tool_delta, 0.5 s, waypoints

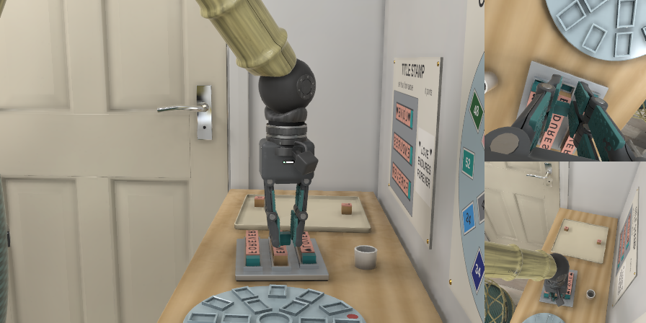R 67 272 841, 0 100 0, -100 0 -5, 21. Camera 1150, 0 18 98, 100 1 0

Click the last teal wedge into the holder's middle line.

R516507503500501505496
